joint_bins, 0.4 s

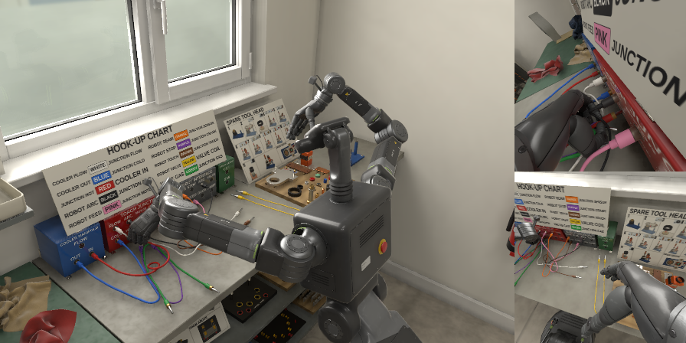R joints 143 72 -88 101 -58 95 -121, 396 -281 331, -27 55 -79, 94 -3 -34, 96, tips 15 -12 123, 21 106 124, 4 106 125, -13 107 122, -28 104 102. L joints 112 26 -116 70 -109 90 -40, 667 283 29, 26 0 -97, 0 -100 0, 0, tips 18 -37 106, 19 -54 108, 6 -43 70, -10 -41 63, -21 -40 56. Torso joints 170. Base. Camera -433 986 974, 56 -68 -47, -77 -64 2

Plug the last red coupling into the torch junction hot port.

128 128 128 128 128 128 128 255 128 128 128 128 128 128 128 128 128 128 128 128 128 128 128 127 127 128 124 128 127 126 2 128 128 128 128 128 128 128 128 125 128 127 125 127 127 125 128 128 128 128
